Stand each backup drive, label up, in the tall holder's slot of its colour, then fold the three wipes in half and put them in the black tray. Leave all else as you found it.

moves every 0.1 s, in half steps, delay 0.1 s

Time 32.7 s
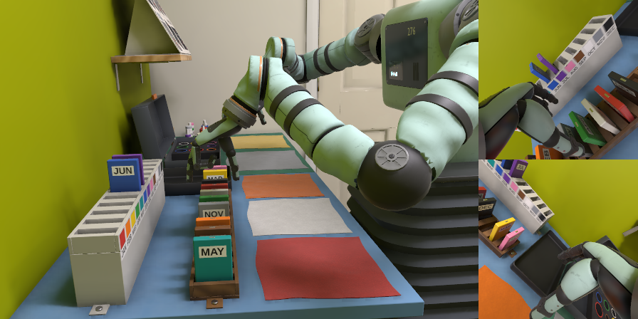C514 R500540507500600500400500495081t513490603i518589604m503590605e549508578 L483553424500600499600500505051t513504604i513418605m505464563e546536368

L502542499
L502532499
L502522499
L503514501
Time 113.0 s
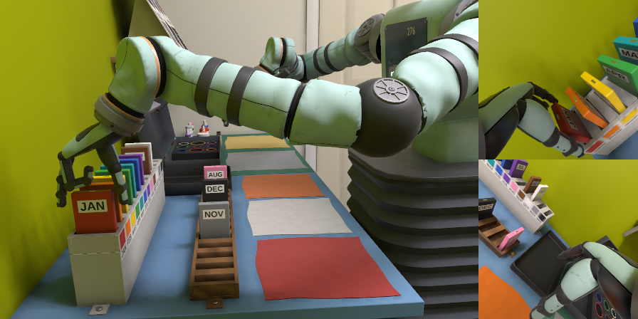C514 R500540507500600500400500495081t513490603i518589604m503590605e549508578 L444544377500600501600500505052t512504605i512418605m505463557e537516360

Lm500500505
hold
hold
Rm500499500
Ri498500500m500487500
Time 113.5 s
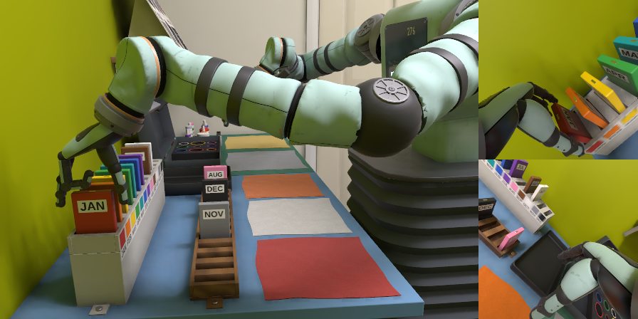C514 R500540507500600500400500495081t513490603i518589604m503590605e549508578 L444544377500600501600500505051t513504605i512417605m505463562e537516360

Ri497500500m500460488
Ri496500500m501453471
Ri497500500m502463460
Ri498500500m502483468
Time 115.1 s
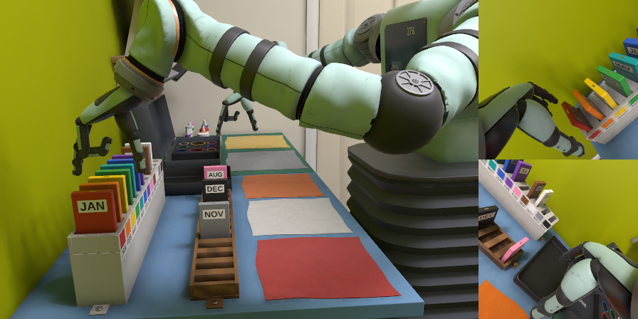C514 R494542498501600500400501495057t513492604i513587605m505537562e541513570 L453533378499600501600501505051t513504605i512417605m505463562e541514354

R482506469 L588500502t500502500i500498500
R482506469 L584502494
R482506469t500501500i500499500 L582504485t500502500i500498500
R482506469 L582508477
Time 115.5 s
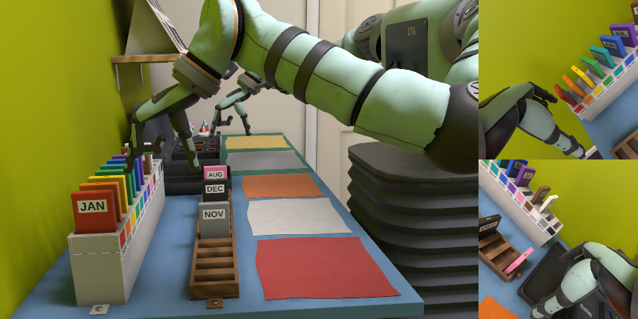C514 R489544491501600500400501495056t513493604i513586605m505537562e536515563 L471533377498600501600502505054t512506605i512415605m505463562e553517343

R482504469i500499500 L581508474t500502500i500499500e567500460
R482504469 L580508472498500496500e569498464
R482506469t500501500i500499500 L580508472t500502499i500498499e575494466
R482508469 L580508472e580488468
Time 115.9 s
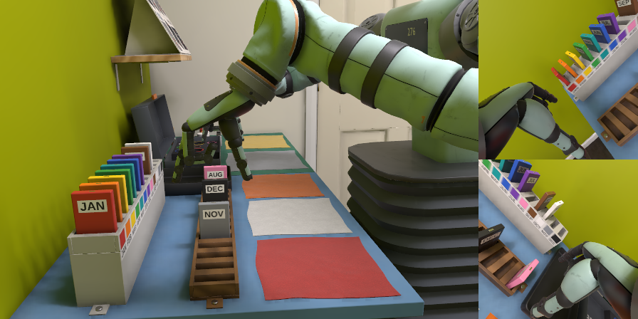C514 R485546484501600500400501495055t513494604i513585605m505537562e531518556 L488535371499600500600501505057t512508604i512414605m505463562e569517334

R484514472t500501500i500498500 L581508474t500502499i500498499e583488473
R489522481 L575508476t500501500e577490480
R492528488501502502500t499501500 L565506479e569494486
R497530495 L552504483t500501500i500499500
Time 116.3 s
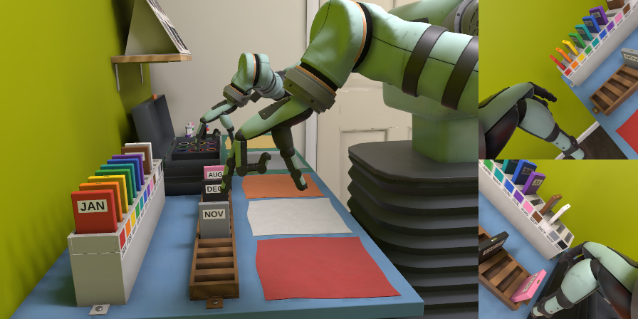C514 R481550478501600500400501495052t513495604i513583605m505537562e529520549 L505538365499600500600501505059t512510603i512412604m505463562e587514328

R500526500 L540504487t501500500i501500500
R503516501 L530502490t500501500i500499500
R504508503 L520500495
R502504504 L511498499i500499500
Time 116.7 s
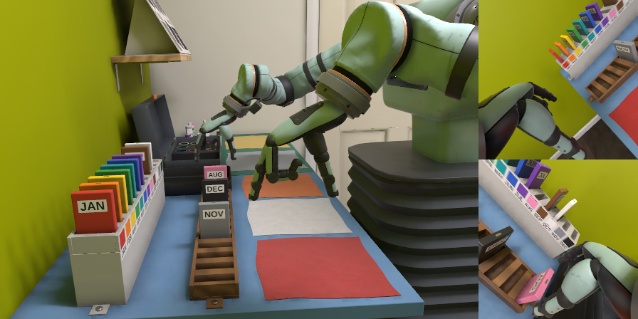C514 R481556477500600500400500496052t512496604i513583605m505537562e530523548 L512539362500600500600500505060t513510603i513411604m505463562e598514327

hold
hold
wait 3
R504496503 L502496504
R504494503 L503496505
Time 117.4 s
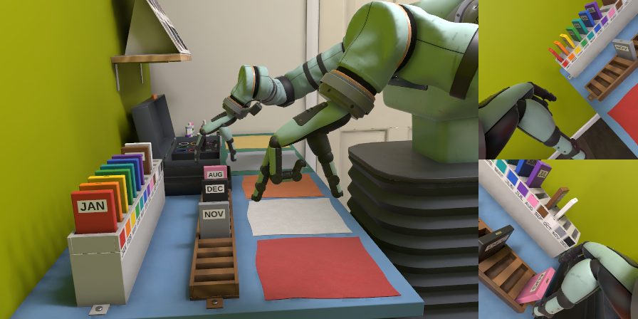C514 R481556477500600500400500496052t512496604i513583605m505537562e530524548 L513539361500600500600500505061t513511603i513411604m505463562e599514327

hold
hold
hold
R504502503
R504506503
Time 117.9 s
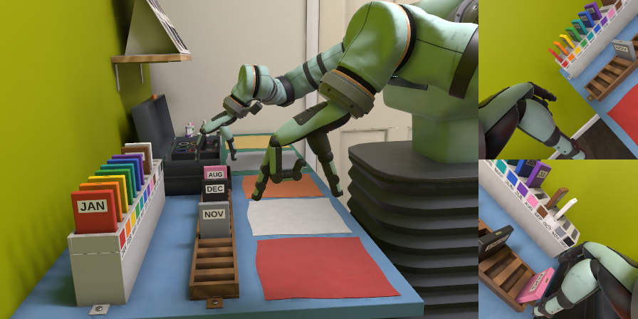C514 R481556478500600500400500496052t512496604i513583605m505537562e530523548 L513539362500600500600500505061t513511603i513411604m505463562e599514327

R501514502
R501522502
R501524502
R501522502
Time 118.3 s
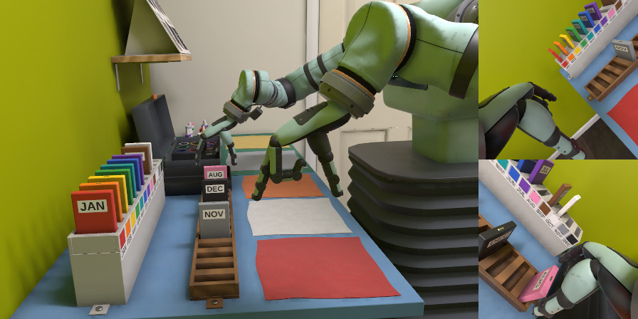C514 R481560478500600501400500496052t512496604i513583605m505537562e531525548 L513539362500600500600500505061t513511603i513411604m505463562e599514327

R504516503
R504510503
hold
hold
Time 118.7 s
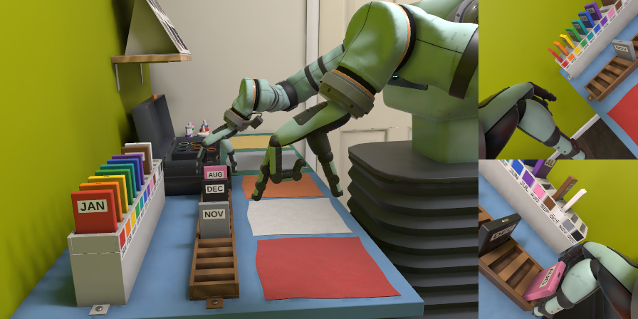C514 R481564478500600500400500496052t512496604i513583605m505537562e532527548 L513539362500600500600500505061t513511603i513411604m505463562e599514327

Rt500504500i499495500
Rt500507500i499493500
Ri500493500
Rt500506500i500493500
Rt500506500i500493500
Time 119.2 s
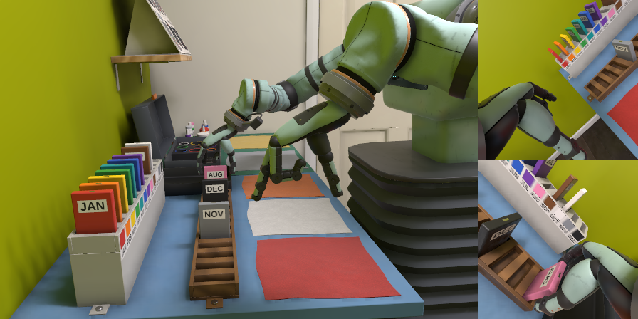C514 R481564478500600500400500496043t512501604i513577605m505537562e532527548 L513539362500600500600500505061t513511603i513411604m505463562e599514327

Rt501506500i500494500
Rt500505500i500494500
hold
Rt501511500i501488500m500500498
Rt502519499i502480498m500500497
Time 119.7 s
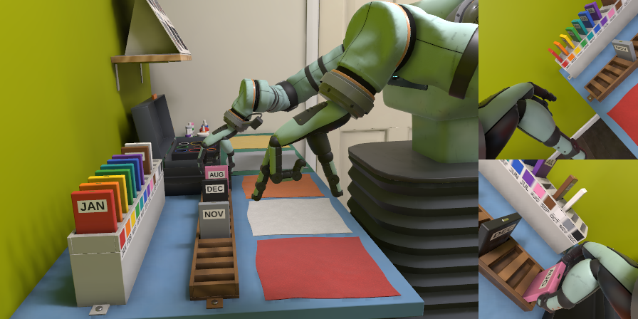C514 R481564478500600500400500496035t512506604i513571605m505537562e532527548 L513539362500600500600500505061t513511603i513411604m505463562e599514327

Rt501521498i502478497
Rt501522497i502478496m500500497
Rm500500497
hold
Rm500500497
hold
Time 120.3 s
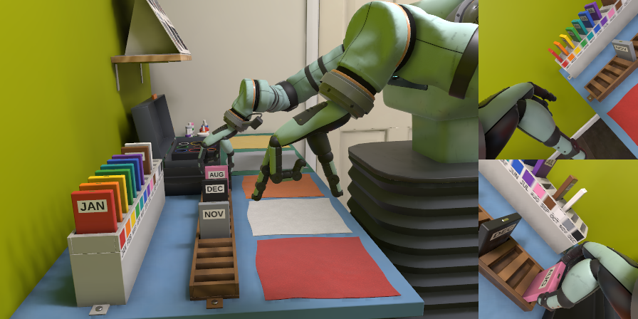C514 R481564478500600500400500496033t513507604i513570605m505537557e532527548 L513539362500600500600500505061t513511603i513411604m505463562e599514327

R501492502
R501488502m500500498
R503484501
R503480501
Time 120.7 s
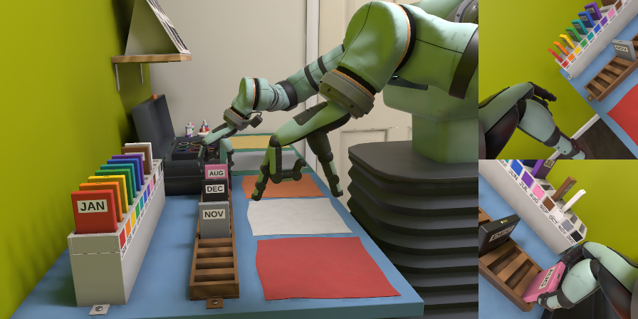C514 R481563478500600501400500496034t512507604i513570605m505537555e532527548 L513539362500600500600500505061t513511603i513411604m505463562e599514327

R501470502m500501498
R501458502
R503444501
R503432501
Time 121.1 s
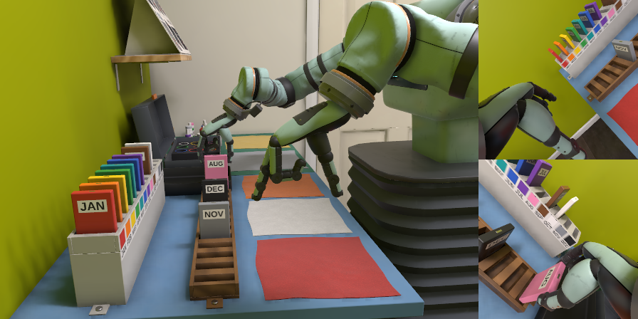C514 R481556478500600500400500496034t512507604i513569605m505538553e531524548 L513539362500600500600500505061t513511603i513411604m505463562e599514327

R503422501
R498418496
R489428474499500503500
R478446451
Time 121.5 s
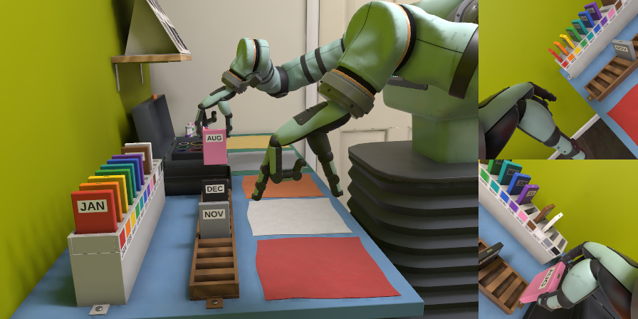C514 R480539476500600500400500496034t512507604i513569605m505538552e526516548 L513539362500600500600500505061t513511603i513411604m505463562e599514327

R471466432500500504500
R467482423501500506500
R468488420499500507500
R468488422497500508500
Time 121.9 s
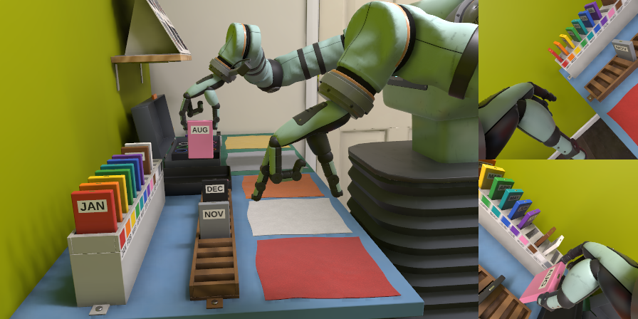C514 R473533461497600501400497496034t512507604i513569605m505538552e519511533 L513539362500600500600500505061t513511603i513411604m505463562e599514327

R468490425499500507500
R463492429499498507500
R448494443497498508500
R432498462497500508500
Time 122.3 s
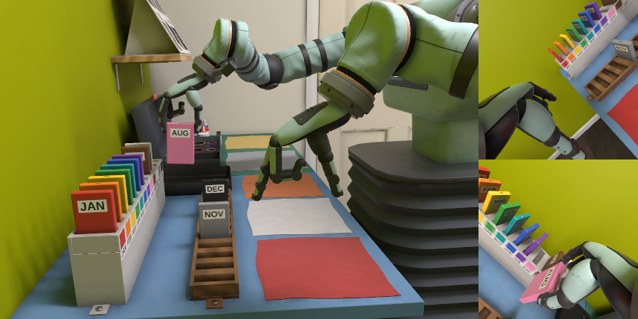C514 R464532444493600500400493495034t512507604i513569605m505538552e516507516 L513539362500600500600500505061t513511603i513411604m505463562e599514327

R429502482
R436502496
R445502502
R457502503
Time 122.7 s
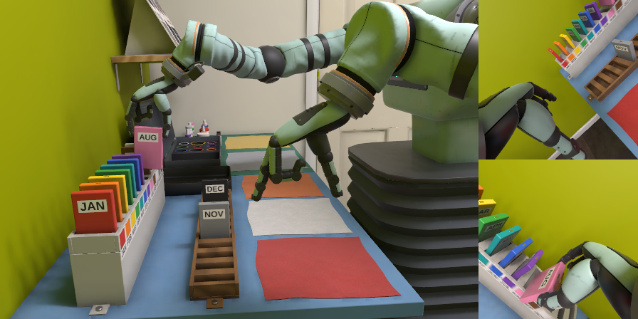C514 R449533440491600500400491496034t512507604i513569605m505538552e516502505 L513539362500600500600500505061t513511603i513411604m505463562e599514327

R470500503
R483500502
R492498502
hold
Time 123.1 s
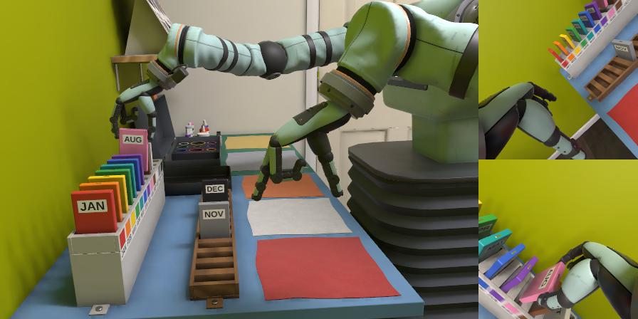C514 R443533440491600500401491496034t512507604i513569605m505538552e516500501 L513539362500600500600500505061t513511603i513411604m505463562e599514327

R502496504499500503500
hold
hold
R504508503
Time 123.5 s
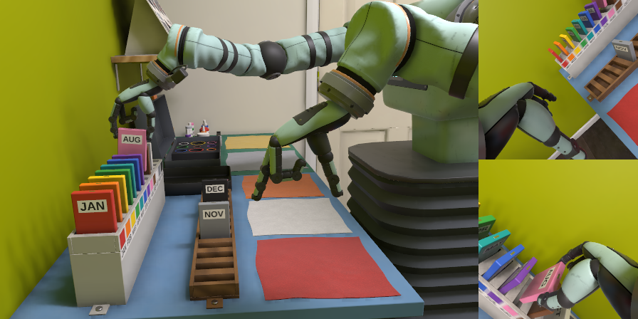C514 R442533440489599499401489496034t512507604i513569605m505538552e516500501 L513539362500600500600500505061t513511603i513411604m505463562e599514327

R504518503
R502516504
R502510504
R504508503
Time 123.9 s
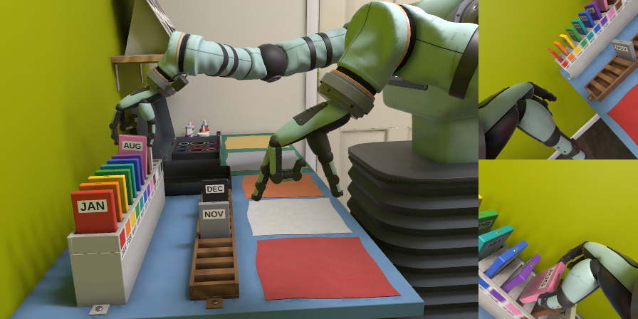C514 R442537440489599499401489496034t512507604i513569605m505538552e516502501 L513539362500600500600500505061t513511603i513411604m505463562e599514327

R504506503
R506502504
R506500504501500497500
R499502503501500493500
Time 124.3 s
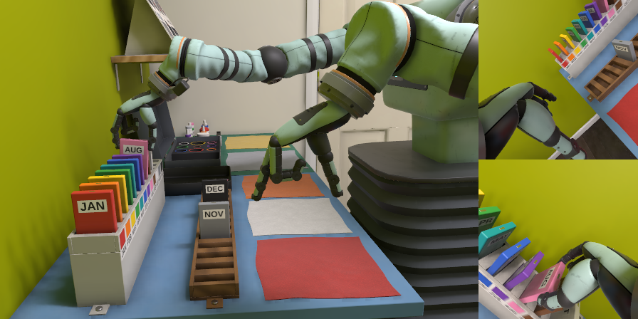C514 R443539440490599499401490496034t512507604i513569605m505538552e517503501 L513539362500600500600500505061t513511603i513411604m505463562e599514327

R494506501501500488500
R494510501500500487500
R495512503499500489500
R497510504
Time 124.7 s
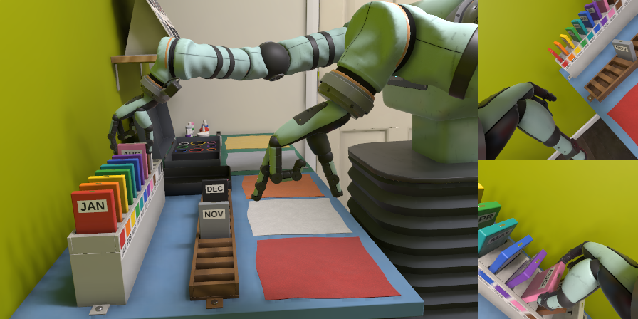C514 R441541440498600500400498496034t512507604i513569605m505538552e517501496 L513539362500600500600500505061t513511603i513411604m505463562e599514327

R502508504
R504506503500500500500
R504504503
R504502503
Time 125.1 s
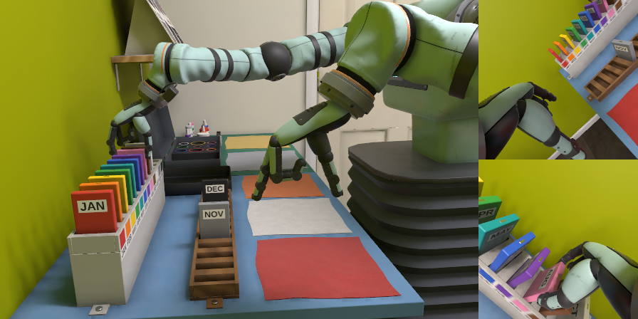C514 R441544440500600500400500496034t512507604i513569605m505538552e518500494 L513539362500600500600500505061t513511603i513411604m505463562e599514327

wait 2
Rt502517499i501484498
Rt500506500i500494500
Rt500499500i500501500
Rt500499500i500501500
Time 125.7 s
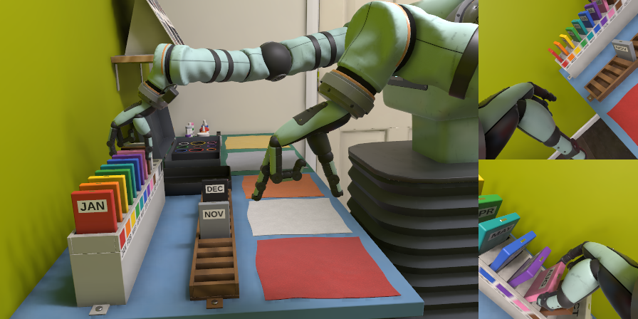C514 R441544440500600500400500496035t513506604i513570605m505538552e518501494 L513539362500600500600500505061t513511603i513411604m505463562e599514327

Rt500498500i500502500
Rt500498500i500502500
Rt500495500i500506500m500500502
Rt500491500i500511500m500499505
Rt500493500i500509500m500498506
Rm500499506
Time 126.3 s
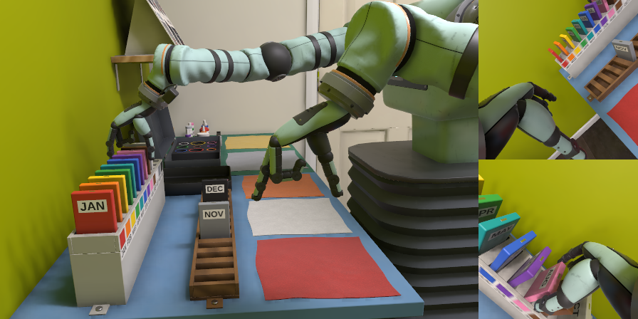C514 R441545440500600500400500496045t512500605i513578605m505537554e518501494 L513539362500600500600500505061t513511603i513411604m505463562e599514327

Rm500500505
hold
Rm500500502
hold
Rm500500501
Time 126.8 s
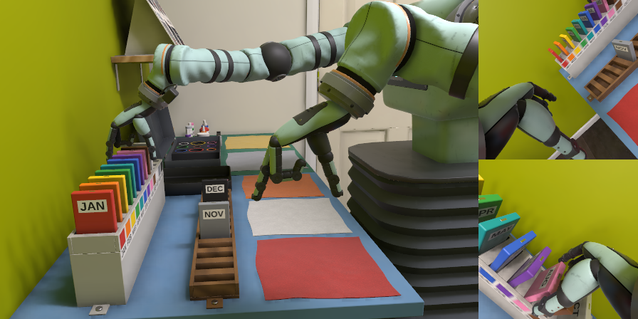C514 R441545440500600500400500496051t512496604i513583605m505536562e518501494 L513539362500600500600500505061t513511603i513411604m505463562e599514327

hold
hold
hold
R504496505
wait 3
R504490503
